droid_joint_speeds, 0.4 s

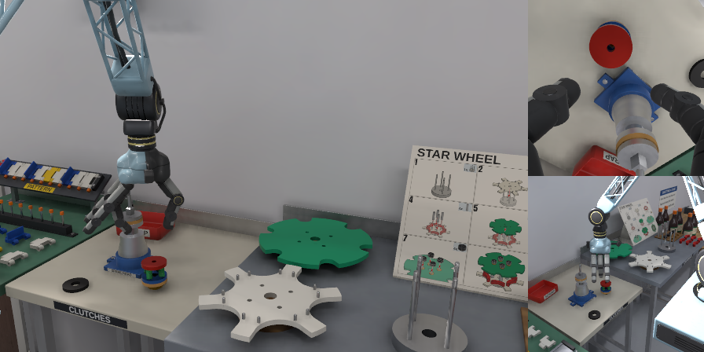R joints 34 33 35 119 -31 37 -107, 616 -52 154, 0 0 -100, -64 77 0, 68, tips 0 -47 176, 30 125 157, 0 45 178, -30 125 157. Torso joints 536. Base. Camera -260 -703 595, 88 37 -29, 39 -92 1

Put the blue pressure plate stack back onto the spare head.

[-0.02, 0.15, -0.13, 0.07, -0.21, -0.20, 0.07, 0.55, 0.000, 0.000, 0.000, 0.000, 0.000, 0.000, 0.000, 0.000, 0.000, 0.000, 0.000, 0.000, 0.000, 0.000, 0.000, 0.000]
